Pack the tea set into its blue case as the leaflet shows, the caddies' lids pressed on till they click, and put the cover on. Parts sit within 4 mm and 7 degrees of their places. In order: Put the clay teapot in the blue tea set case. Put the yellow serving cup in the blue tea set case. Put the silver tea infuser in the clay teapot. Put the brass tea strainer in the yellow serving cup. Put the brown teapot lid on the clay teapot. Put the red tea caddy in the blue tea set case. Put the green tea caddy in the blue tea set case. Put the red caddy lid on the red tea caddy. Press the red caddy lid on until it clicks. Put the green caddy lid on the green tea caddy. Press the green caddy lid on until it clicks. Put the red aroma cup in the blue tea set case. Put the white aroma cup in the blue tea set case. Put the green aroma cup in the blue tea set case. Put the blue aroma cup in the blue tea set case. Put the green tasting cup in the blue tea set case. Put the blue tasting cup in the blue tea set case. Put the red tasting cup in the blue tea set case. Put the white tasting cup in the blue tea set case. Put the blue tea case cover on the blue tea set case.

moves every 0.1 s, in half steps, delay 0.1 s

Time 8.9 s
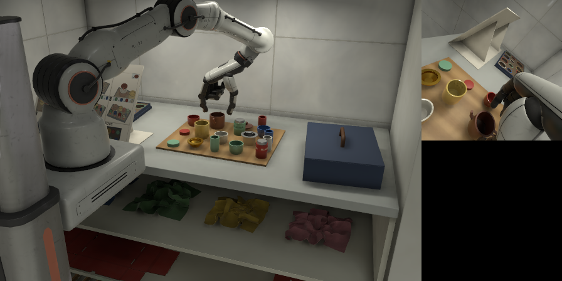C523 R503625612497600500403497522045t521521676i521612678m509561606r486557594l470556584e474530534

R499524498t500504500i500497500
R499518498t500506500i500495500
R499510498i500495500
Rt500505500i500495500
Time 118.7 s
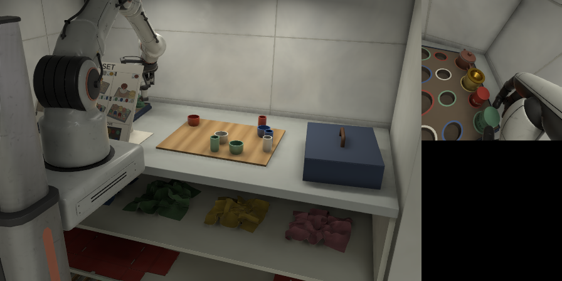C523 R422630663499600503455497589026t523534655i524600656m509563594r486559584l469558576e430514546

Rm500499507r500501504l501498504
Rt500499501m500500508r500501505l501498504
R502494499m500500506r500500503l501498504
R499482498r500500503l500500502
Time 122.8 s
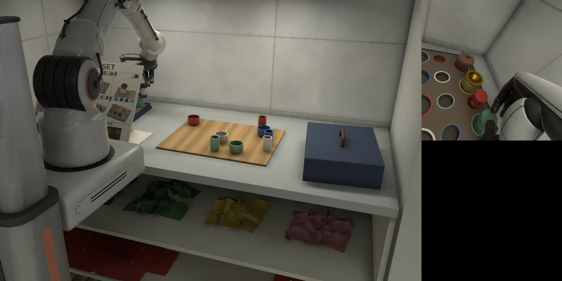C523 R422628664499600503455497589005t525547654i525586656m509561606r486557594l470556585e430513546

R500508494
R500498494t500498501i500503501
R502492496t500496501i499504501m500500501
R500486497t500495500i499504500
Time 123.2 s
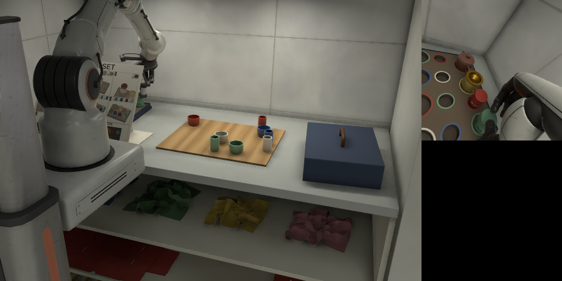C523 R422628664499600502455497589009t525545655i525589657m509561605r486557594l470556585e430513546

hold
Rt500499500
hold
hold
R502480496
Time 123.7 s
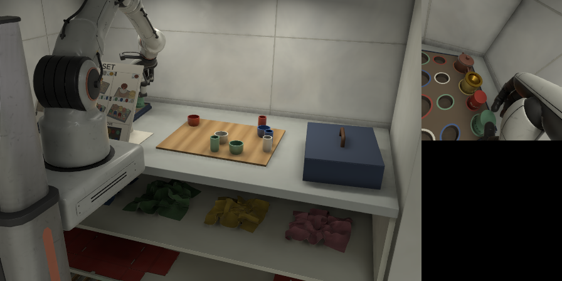C523 R422626664499600502455497589012t524543655i525590656m509561606r486557594l470556585e430512545

R509464492t500498500i500503500
R536468483t499492500i499508500
R562486468
R584496460
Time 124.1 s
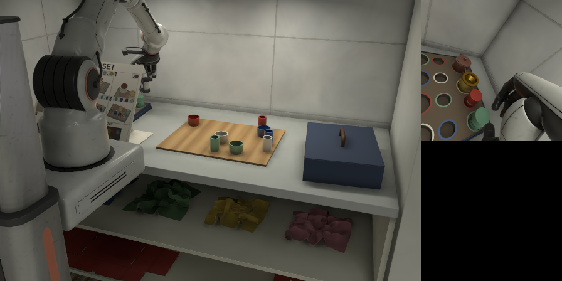C523 R429621660499600503455497589021t524537655i524597656m509561606r486557594l470556585e433508542

R595498457
R598500454
R598502454
R596504453
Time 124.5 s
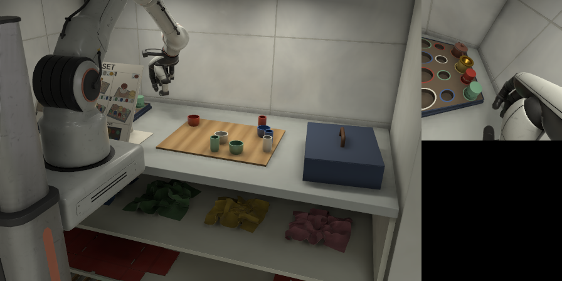C523 R450622651499600503455496589023t523535655i524598656m509561606r486557594l470556585e442505537

R599502453
R598500455
R599502453
R599502453
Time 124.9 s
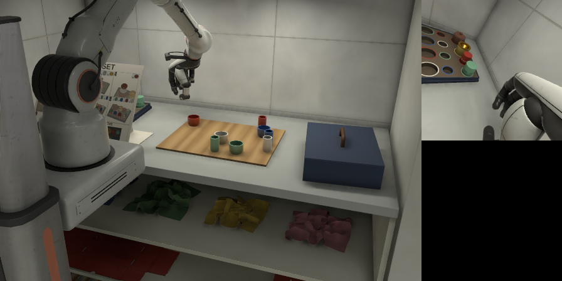C523 R474622640498600503455496589023t523535655i524598656m509561606r486557594l470556585e452505533

R596502456
R598502454
R596504453
R595502454
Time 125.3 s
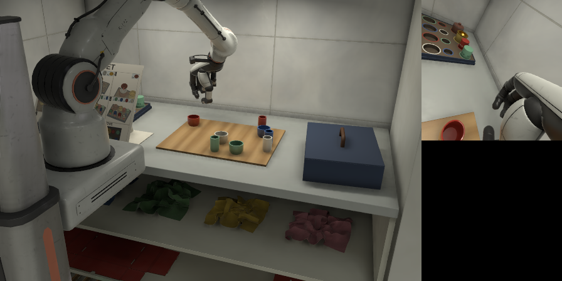C523 R495623630498600503455496589023t523535655i524598656m509561606r486557594l470556585e462507529

R596500456
R598502454
R596502456499500498500
R595502454
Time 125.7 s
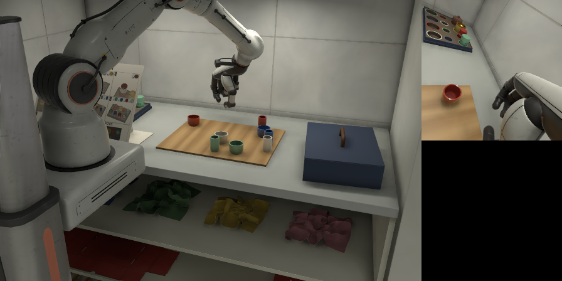C523 R514624622498600503454496589023t523535655i524598656m509561606r486557594l470556585e472513526

R596502453
R595502454
R590502458
R581502463
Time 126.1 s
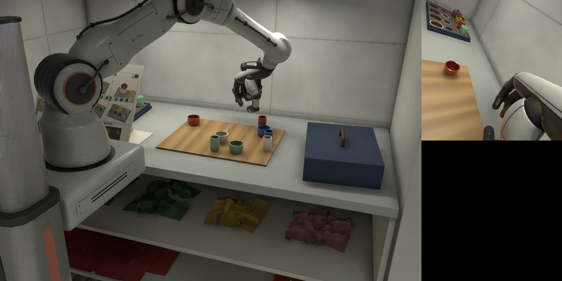C523 R535624612498600503454497589023t523535655i524598656m509561606r486557594l470556585e482522522

R564506470
R542510478
R521512488
R509508495
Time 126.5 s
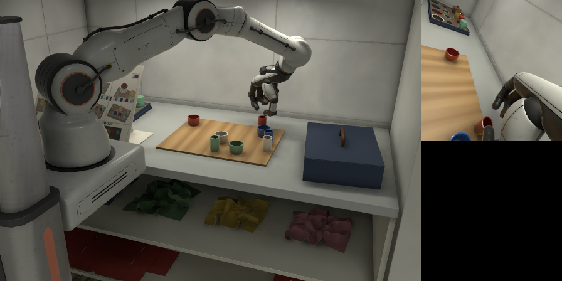C523 R546627607498600503454497589023t523535655i524598656m509561606r486557594l470556585e487531520

hold
hold
hold
hold
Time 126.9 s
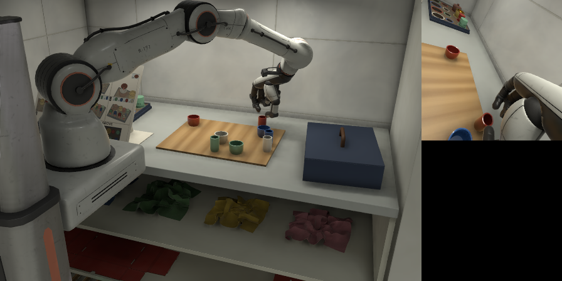C523 R546627607499600503455497589023t523535655i524598656m509561606r486557594l470556585e487531520

hold
R496498498
R494496500
hold
R497498500
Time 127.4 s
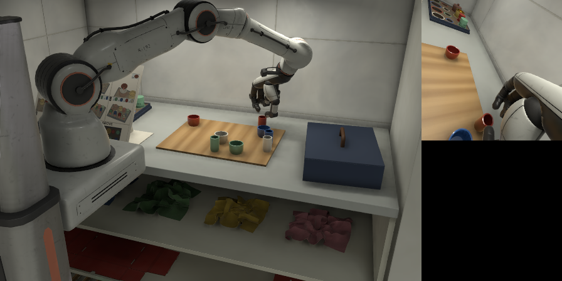C523 R545627607499600503455497589023t523535655i524598656m509561606r486557594l470556585e487531520

hold
hold
R499506498
R500514500
R500522500
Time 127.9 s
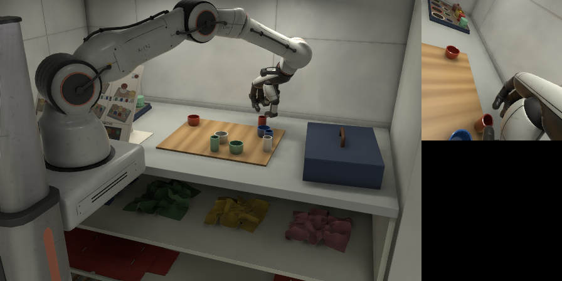C523 R545628608499600503454497589023t523535655i524598656m509561606r486557594l470556585e487532520

R499524498t501507500i500497500
R499522498t501509500i501495500
R499514498t501507500
Rt500502500i500495500
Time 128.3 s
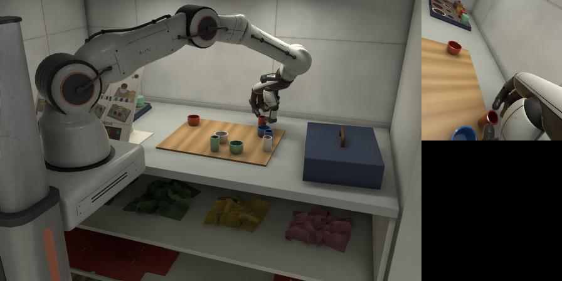C523 R546634608498600502454497589015t524542655i524594656m509561606r486557594l470556585e488535521

Rt499494500i500495500
R497498500t500496499i500499499
Rt500500498i500499499m500500497r500500498l501500498
Rt501505499i501496499m500499495r500500496l501500496
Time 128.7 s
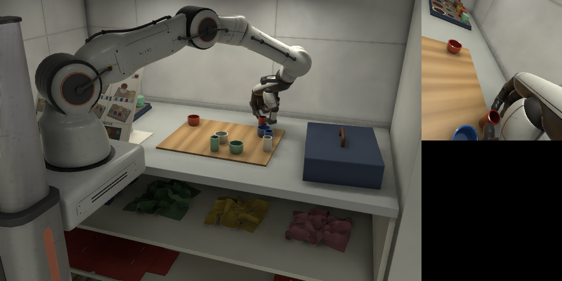C523 R546634608499600503455497589016t524539654i525591656m509561605r486557593l470556584e488535521

R499498498r500500496
Rt500501501i500501501m500501503r500500502l500500502
Rt500503500i500500499m500501502r500500502l500500502
Rt500504499i500498499m500501497r500501497l500501498
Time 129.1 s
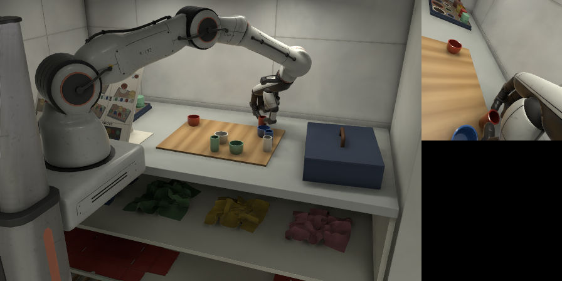C523 R546634608499600503455497589014t524541655i525591656m509561604r486557592l470556583e488535521

Ri500496499m500500495r500500496
Rm500500495r500500496l501501496
R499496498m500500496r500501496l501501497
R499482498m500500496r500501496l501501497
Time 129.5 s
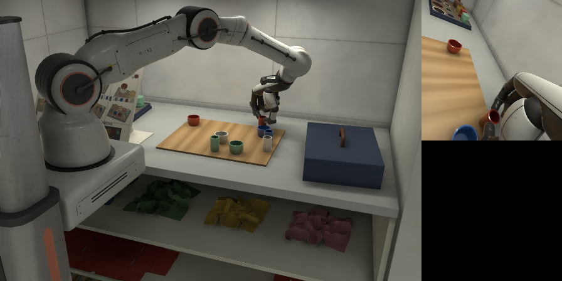C523 R546634608499600503455497589013t524542654i525590656m509562598r486557588l470557579e488535521

R494462500m500500496r500501496l500501497
R480444504500498500500
R458436509m500501497r499501498l500500498
R432442518500498500500
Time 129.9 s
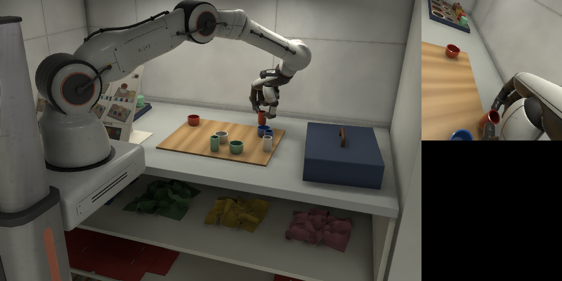C523 R543625608499600503454497589013t524542654i525590656m509562594r486558583l469558576e485526520

R411452525500496500500m500501498r499502498
R397466529498494501500
R392476530498494501500
R392484530498494501500
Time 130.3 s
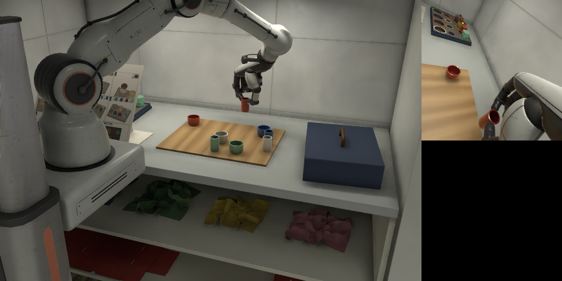C523 R521616615499600503451497587013t524542654i525590656m509563591r485560582l469558574e474511522

R391488529500494500500
R394492529500494500500
R394494529501494502500
R392496530501494502500
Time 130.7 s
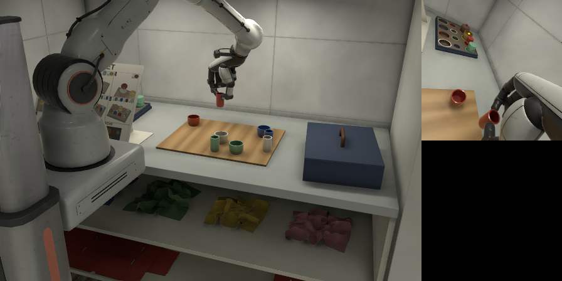C523 R498615622499600502447498585013t524542654i525590656m509563591r485560581l469558574e463502524

R391498529500494503500
R392498530498492501500
R391498532501492502500
R391496529501494502500
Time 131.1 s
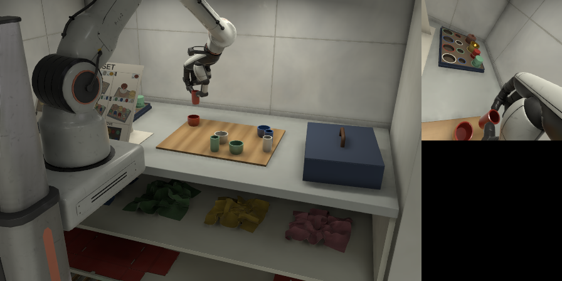C523 R477615628499600502443498582013t524542654i525590656m509563591r485560581l469558574e453499527

R393498528501494502500
R392496530503492500500
R392498530501492502500
R394498529501492502500
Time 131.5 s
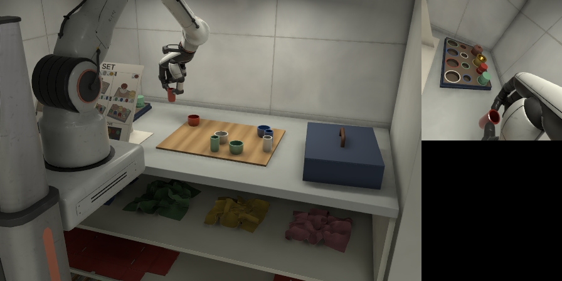C523 R453615635499600502439498579013t524542654i525590656m509563591r485560581l469558574e443497530

R394498529501494502500
R394498529501494502500
R395496528501494502500
R395496528501494502500
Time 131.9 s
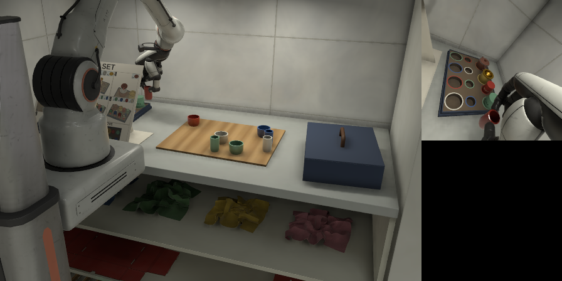C523 R427615643498600501435498576013t524542654i525590656m509563591r485560581l469558574e434498534

R394496529503494500500
R395496531503494500500
R394498529501494502500
R394498529501494502500
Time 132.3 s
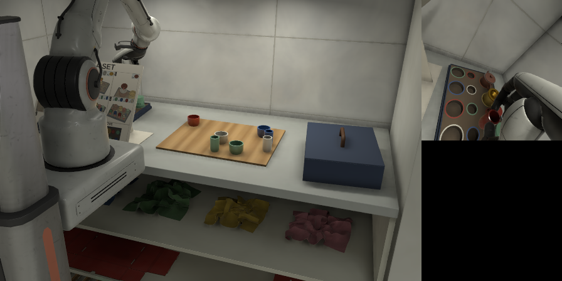C523 R406615649499600501432498573013t524542654i525590656m509563591r485560581l469558574e424501538

R394498529504494502500
R394498529504494502500
R395502528501496502500
R397512529501496502500
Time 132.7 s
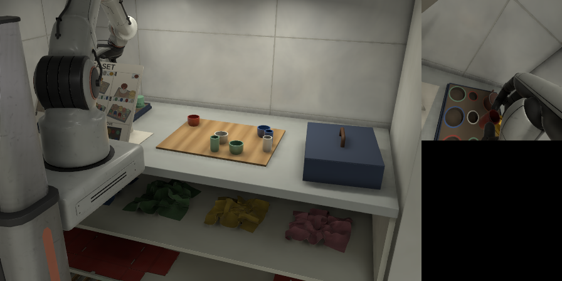C523 R383615656499600501429498570013t524542654i525590656m509563591r485560581l469558574e414508543

R405522527
R430538520504498502500
R456548513504498502500
R484546506
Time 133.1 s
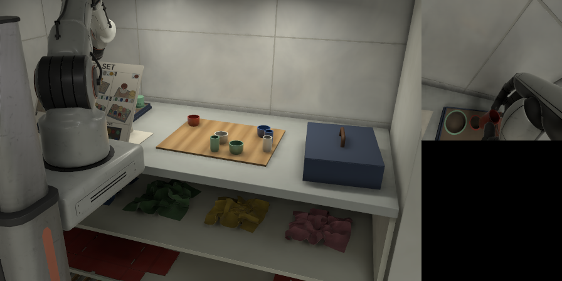C523 R364622661499600501427499568013t524542654i525590656m509563591r485560581l469558574e407518548

R498534501
R504516499
hold
hold
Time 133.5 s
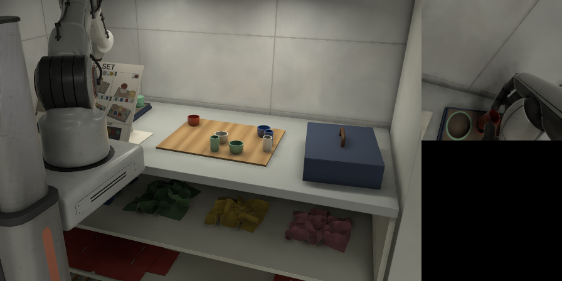C523 R363629662498600502427498568013t524542654i525590656m509563591r485560581l469558574e406521549

hold
hold
R503498497
R505498496
hold
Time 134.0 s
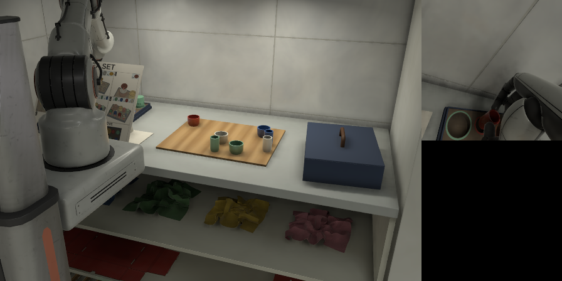C523 R363629662498600502427497568013t524542654i525590656m509563591r485560581l469558574e407520549

hold
hold
R500498497
R502504499
R502508499
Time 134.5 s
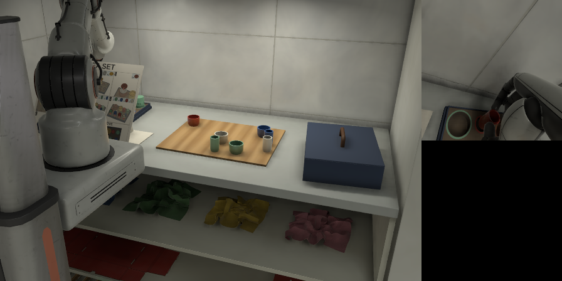C523 R364630662498600502427497568013t524542654i525590656m509563591r485560581l469558574e407521549

R502508499
R500506497
R500508497
R500510497
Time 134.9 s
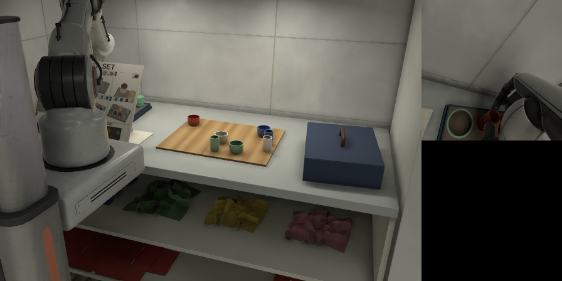C523 R364632662498600502427497568013t524542654i525590656m509563591r485560581l469558574e407522550

R500510497
R502508496i500498499
R502506496t500501500i500499500
R502504499t500499500i500501500
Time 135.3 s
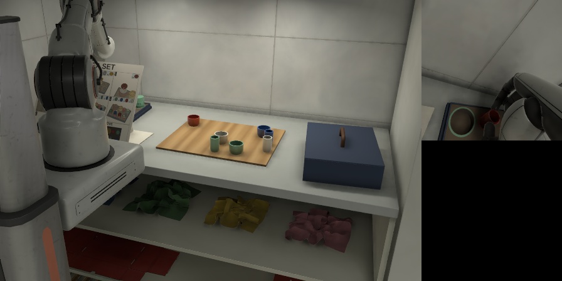C523 R364634662498600502427497568013t524542654i525590656m509563591r485560581l469558574e407523551

R502504499t500498500i500501500
Rt500498500i500502500
Rt500497500i500503500
R500498497t500497500i500504500
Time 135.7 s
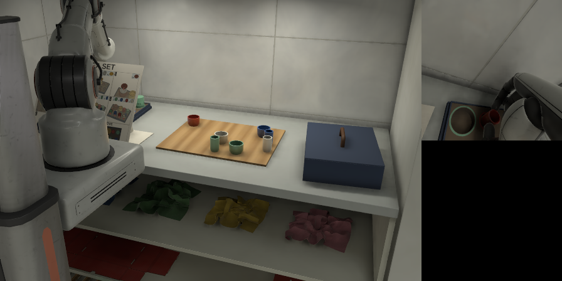C523 R364635662498600502427497568017t524539655i524593657m509563591r485560581l469558574e407524551

Rm500499504r500499502l500499502
Rm500499508l500500504
R500494497i499501500m500500509r500498509l500499505
R502478499m500500508l500500504
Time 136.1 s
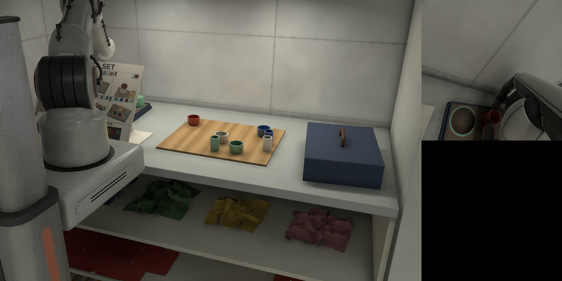C523 R364635662498600502427497568021t524537655i524596657m509562599r486558585l469558578e406524551

R503458497m500500506r500499506
R503434495r500500503l501500502
R511420491t500498500i500502500r500500503l501500502
R534418479l501500502
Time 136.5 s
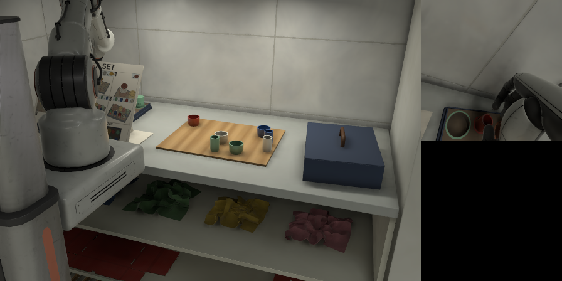C523 R365620661498600503427497568022t524536655i524597657m509562605r486557593l469557582e407516547

R563428463l500499502
R584446453m500500501
R591464447l501499501
R596478443l501499501
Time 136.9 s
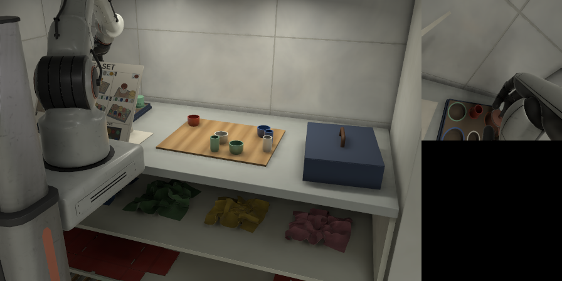C523 R380611653498600503427496568024t524535655i524598657m509562605r486557594l469556583e415502539

R597484442
R599490443
R600494442
R599496443
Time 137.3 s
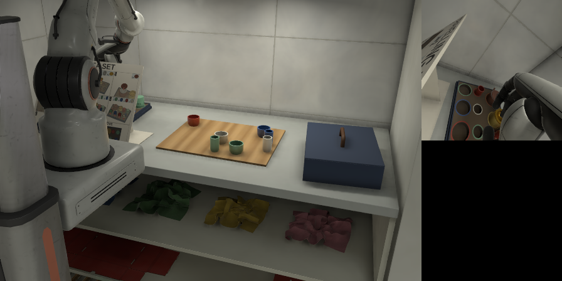C523 R404608639497600503427496568024t524535655i524598657m509562606r486557594l469555584e424493530

R597498445
R599500443
R600500442
R602500441
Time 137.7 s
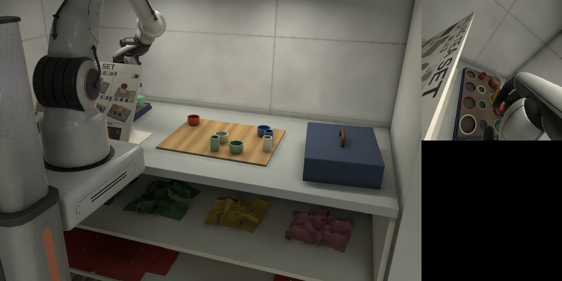C523 R423608629497600503427496568024t524535655i524598657m509562606r486557594l469555584e432488523

R600500442
R600502442
R599500443
R600500442
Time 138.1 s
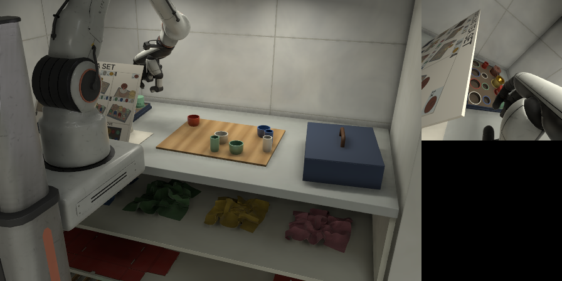C523 R444608616497600503427496568024t524535655i524598657m509562606r486557594l469555584e440486517

R599500443
R599500443
R599500443
R600500442
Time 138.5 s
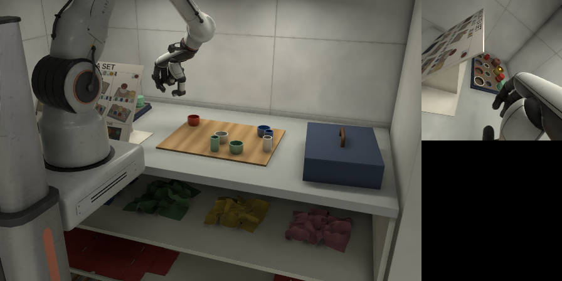C523 R467608603497600503427496568024t524535655i524598657m509562606r486557594l469555584e448486513

R599502443
R601502443
R599500443
R600500442
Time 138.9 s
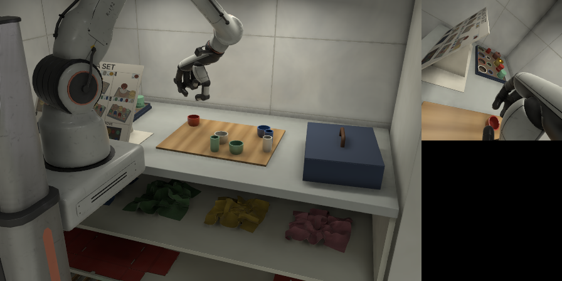C523 R489607591497600503427496568024t524535655i524598657m509562606r486557594l469555584e456488509

R599502443
R597504445
R599504443497500497500
R597508445
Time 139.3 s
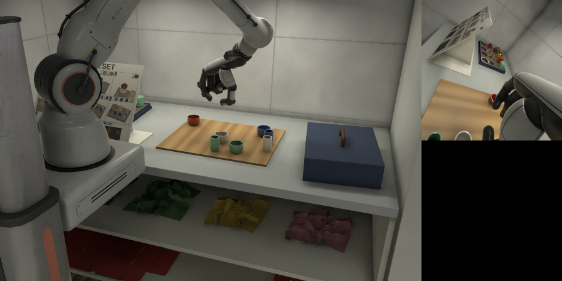C523 R510608579498600503427496568024t524535655i524598657m509562606r486557594l469555584e466492506

R597512445
R597518445
R594522444
R588530447
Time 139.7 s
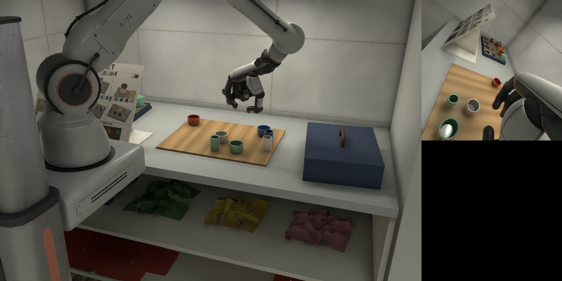C523 R531612567497600503427496568024t524535655i524598657m509562606r486557594l469555584e478500503

R585540449
R567552462
R543554474
R522548486
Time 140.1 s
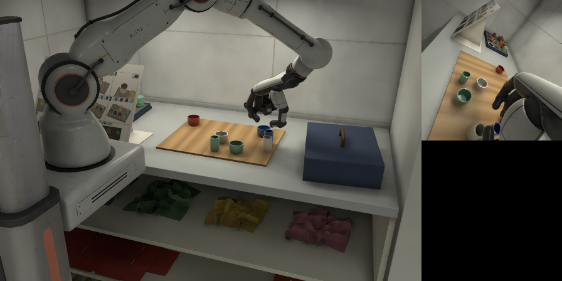C523 R543622560497600502427496568024t524535655i524598657m509562606r486557594l469555584e489513502

R508534494
R500516497
R497504500
hold
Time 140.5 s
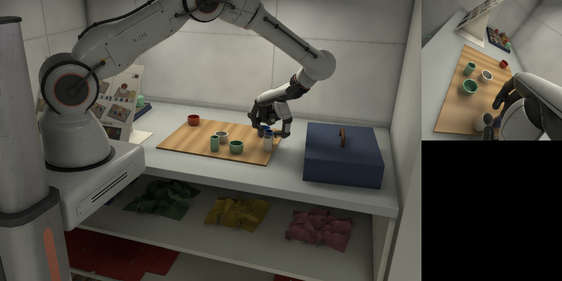C523 R545627559498600502427497568024t524535655i524598657m509562606r486557594l469555584e490516502

R497498500
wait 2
R497498500
R494498500
hold
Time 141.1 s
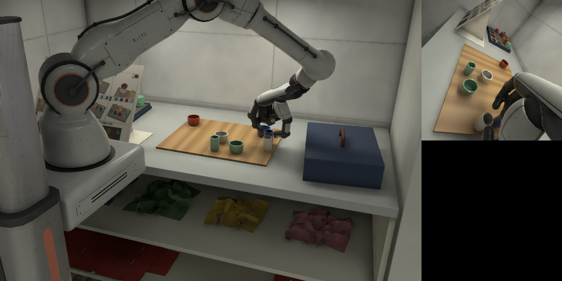C523 R545627559498600502427497568024t524535655i524598657m509562606r486557594l469555584e490515502

hold
hold
R497506500
R496514501
R496522501
